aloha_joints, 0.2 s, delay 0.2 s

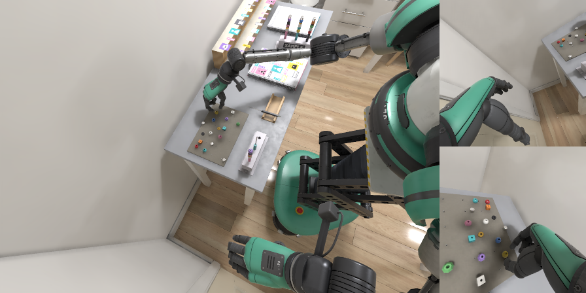R joints 42 27 -33 84 47 -65 -3, 592 -129 840, -3 8 -100, 87 50 1, 12, tips 15 28 124, 15 66 125, 6 44 74, -10 40 66, -21 39 59. L joints -4 42 35 143 54 -102 16, 356 347 1017, 0 0 -100, -100 0 0, 96, tips 15 12 123, 21 -106 124, 4 -106 125, -13 -107 122, -28 -104 102. Torso joints 268. Base. Camera 405 320 1537, 17 -36 -92, -97 -22 -10
[-0.073, 0.728, 0.617, 2.493, 0.946, -1.778, 0.279, 1.00, 0.015, 0.012, 0.123, 0.021, -0.106, 0.124, 0.004, -0.106, 0.125, -0.013, -0.107, 0.122, -0.028, -0.104, 0.102, 0.725, 0.466, -0.577, 1.460, 0.817, -1.130, -0.049, 0.13, 0.015, 0.028, 0.124, 0.015, 0.066, 0.125, 0.006, 0.044, 0.074, -0.010, 0.040, 0.066, -0.021, 0.039, 0.059, 0.268, 0.000, 0.000, 0.000]

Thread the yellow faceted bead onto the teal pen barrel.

[-0.073, 0.728, 0.617, 2.493, 0.946, -1.778, 0.279, 1.00, 0.015, 0.012, 0.123, 0.021, -0.106, 0.124, 0.004, -0.106, 0.125, -0.013, -0.107, 0.122, -0.028, -0.104, 0.102, 0.709, 0.451, -0.588, 1.431, 0.803, -1.092, -0.059, 0.11, 0.015, 0.030, 0.124, 0.015, 0.065, 0.125, 0.006, 0.043, 0.074, -0.010, 0.040, 0.066, -0.021, 0.039, 0.059, 0.268, 0.000, 0.000, 0.000]
